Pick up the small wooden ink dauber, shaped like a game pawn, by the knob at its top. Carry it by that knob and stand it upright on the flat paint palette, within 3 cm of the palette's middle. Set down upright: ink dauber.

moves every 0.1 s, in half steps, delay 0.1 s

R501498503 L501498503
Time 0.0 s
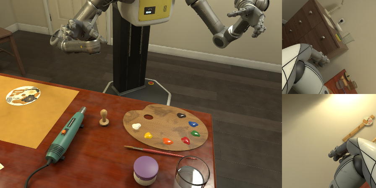C538 R465568420560495420427457447104t509490633i525612635m507613635r489613631e404626528 L607560460427508433433479571104t509510633i525388635m507387635r489387631e637620565

R501500498502500501500t501503501i500497501m500496500r500496500
R501506492505498502500t501507501i500493501m500493500r500493500
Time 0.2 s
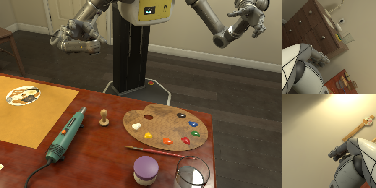C538 R465569419560496420427457447104t509490633i525612635m507612635r489612631e404626527 L607560460427508433433478571104t509510633i525388635m507387635r489387631e637620565

R501514483514498504500t502510500i500490500m500490500r500490500
R499522473519496506500t502511500i500490499m500489500r500490500
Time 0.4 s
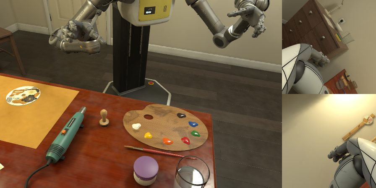C538 R466570417561500421428459444092t510497634i525604636m506606635r489606631e402624526 L607560460427508433433478571104t509510633i525388635m507387635r489387631e637620565

R499528464525496509500t502509499i500491499m500489500r500489500
R498536460530494511500t501509500i500491500m500489500r500489500e446424458
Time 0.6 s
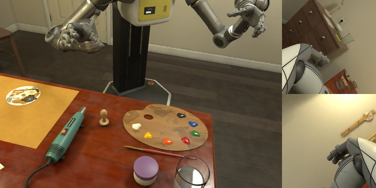C538 R466574414563508422430461440078t511504634i525598635m506599635r489599631e397619523 L607560460427508433433478571104t509510633i525388635m507387635r489387631e637620565

R499542458534494513500t502509500i500490500m500489500r500489500e445412456
R497546457534494511500t502510500i500490500m500489500r500489500e452410455
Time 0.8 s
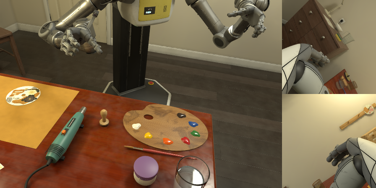C538 R466579409564520426433466434067t512509634i525592635m506592635r489592631e392610519 L607560460427508433433478571104t509510633i525388635m507387635r489387631e638620565

R499546458534494511500t502511500i500489500m500490500r500490500
R499548458534494513500t501504500i500495500m500495500r500495500
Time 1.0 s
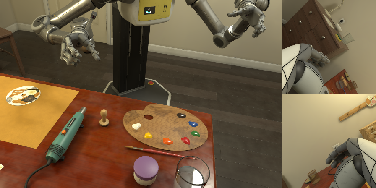C538 R465585404565531430436472428054t513515634i525586635m506585635r489585631e387601514 L607560460427508433433478571104t509510633i525388635m507387635r489387631e637620565

R500546461534494513500t500503500i500496500m500497500r500497500
R500548461534494513500t500502500i500498500e482408443
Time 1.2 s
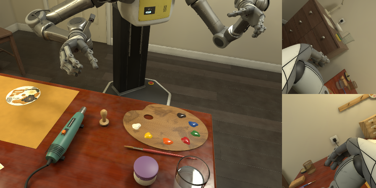C538 R466590400565542436439478424049t513517634i525583635m506583635r489583631e385593509 L607560460427508433433478571104t509510633i525388635m507387635r489387631e637620565

R504548462534494513500t500504500i500497500m500498500
R506550463534494513500t501516498i499491499m500494499
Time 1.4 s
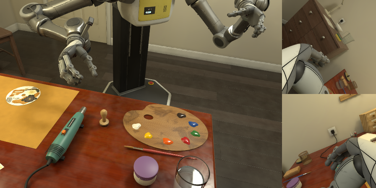C538 R466596396564552444442485420046t513519634i525581635m506582635r489582631e384584504 L607560460427508433433478571104t509510633i525388635m507387635r489387631e638620565

R508546468532496512500t500501500i501500500m500499500
R508540473528496510500i500502500m500501500
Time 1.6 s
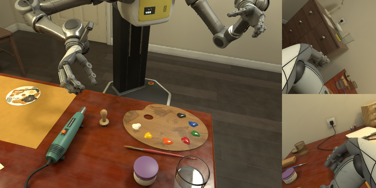C538 R467602392563560451444492418034t515527633i524577635m506578635r489582631e384576498 L607560460427508433433478571104t509510633i525388635m507387635r489387631e638620565

R508532482523496508500e509436456
R506520487515498507500
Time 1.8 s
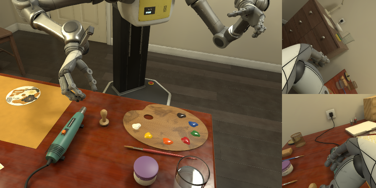C538 R468606390562566458446498416043t514521634i525581635m506581635r489582631e385570493 L607560460427508433433478571104t509510633i525388635m507387635r489387631e638620565

R502510495509500504500
hold
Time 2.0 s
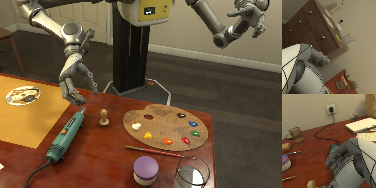C538 R468608389561568460446500416044t514520634i525581635m506581635r489582631e386567491 L607560460427508433433478571104t509510633i525388635m507387635r489387631e638620565

R501498503
hold
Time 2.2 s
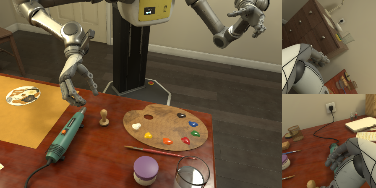C538 R468608389561569461446500416044t514520634i525581635m506581635r489582631e386567490 L607560460427508433433478571104t509510633i525388635m507387635r489387631e638620565

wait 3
R500494504
R499494506
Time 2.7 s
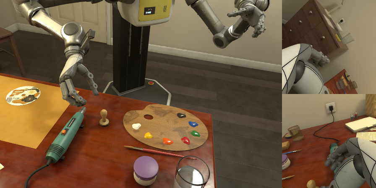C538 R468608389561569461446500416044t514520634i525581635m506581635r489582631e386567490 L607560460427508433433478571104t509510633i525388635m507387635r489387631e638620565

hold
R501498503
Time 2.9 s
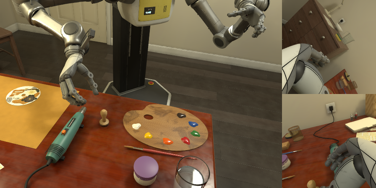C538 R468608390561569461446500416044t514520634i525581635m506581635r489582631e386566491 L607560460427508433433478571104t509510633i525388635m507387635r489387631e638620565

hold
R504498502t500502500i500499500m500498500r500498500
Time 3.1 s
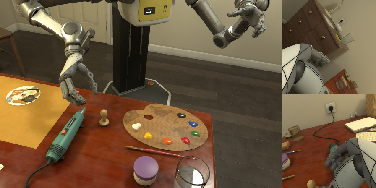C538 R468608390561569461446500416044t514520634i525581635m506581635r489582631e386567491 L607560460427508433433478571104t509510633i525388635m507387635r489387631e638620565

R510504498t501504500i500496500m500495500r500495500
R521512492r500495500
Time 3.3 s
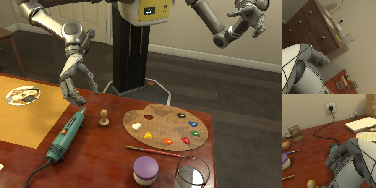C538 R468608390561569461446500416044t514521634i525581635m506581635r489582631e386567490 L607560460427508433433478571104t509510633i525388635m507387635r489387631e638620565

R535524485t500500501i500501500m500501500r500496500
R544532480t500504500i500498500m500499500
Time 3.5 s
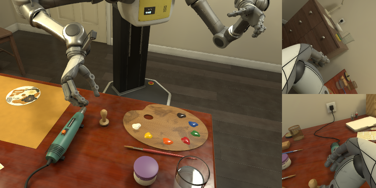C538 R471610388561569461446500416037t514524634i525578635m506577635r489578631e388570487 L607560460427508433433478571104t509510633i525388635m507387635r489387631e638620565

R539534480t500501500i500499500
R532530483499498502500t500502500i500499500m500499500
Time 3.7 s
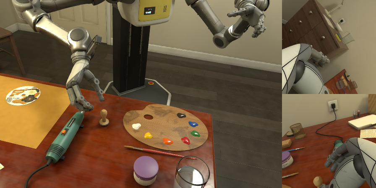C538 R476614386561569461446500416037t514525634i525578635m506578635r489576631e392576483 L607560460427508433433478571104t509510633i525388635m507387635r489387631e638620565

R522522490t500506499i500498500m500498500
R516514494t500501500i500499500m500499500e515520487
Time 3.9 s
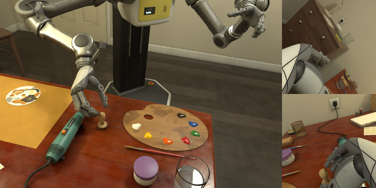C538 R479617384561569461446500416035t514525634i525577635m506577635r489576631e394579481 L607560460427508433433478571104t509510633i525388635m507387635r489387631e638620565

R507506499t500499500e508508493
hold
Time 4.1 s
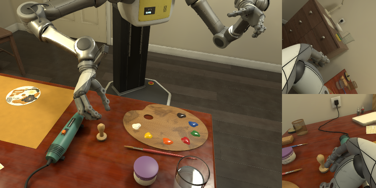C538 R480619383561569461446500416032t515528634i524576635m506576635r489576631e395580481 L607560460427508433433478571104t509510633i525388635m507387635r489387631e638620565

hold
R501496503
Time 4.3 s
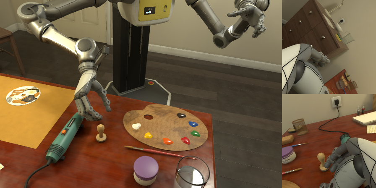C538 R480619383561569461446500416034t515526634i524576635m506576635r489576631e395580481 L607560460427508433433478571104t509510633i525388635m507387635r489387631e638620565

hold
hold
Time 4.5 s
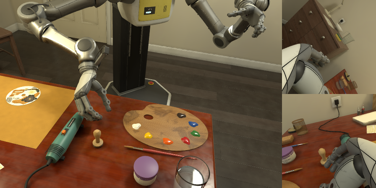C538 R480619383561569461446500416034t514526634i524576635m506576635r489576631e395580481 L607560460427508433433478571104t509510633i525388635m507387635r489387631e638620565

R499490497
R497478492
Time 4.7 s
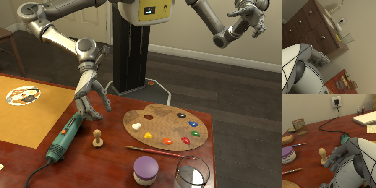C538 R480619383561569461446500416034t514526634i524576635m506576635r489576631e395580480 L607560460427508433433478571104t509510633i525388635m507387635r489387631e638620565

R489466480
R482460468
